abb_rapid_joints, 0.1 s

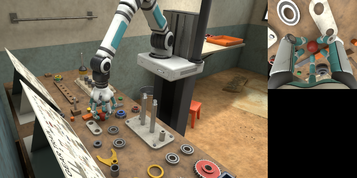R joints -19 36 106 0 39 105, 556 167 39, 0 0 -100, 5 -100 0, 53, tips 0 -35 146, 33 -11 147, 20 28 147, -20 28 147, -32 -11 147. Torso joints 652. Base. Camera 892 885 572, -52 -73 -45, -82 57 4
MoveAbsJ [-18.5,35.7,105.5,0.1,38.7,105.3], vmax, fine, tool0;
g_MoveTo 53.2;
Set_thumb [0.0,-34.7,146.3];
Set_index [32.7,-10.8,146.7];
Set_middle [20.1,28.0,146.8];
Set_ring [-20.2,28.2,146.7];
Set_little [-32.5,-11.0,146.7];
Set_torso [651.6];
Set_base [0.0,0.0,0.0];

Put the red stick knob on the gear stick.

MoveAbsJ [-18.5,37.1,105.5,0.1,37.2,105.2], vmax, fine, tool0;
g_MoveTo 48.9;
Set_thumb [0.0,-32.2,146.3];
Set_index [29.2,-9.3,146.7];
Set_middle [18.1,24.5,146.8];
Set_ring [-18.2,24.7,146.7];
Set_little [-29.0,-9.4,146.7];
Set_base [0.0,0.1,0.0];
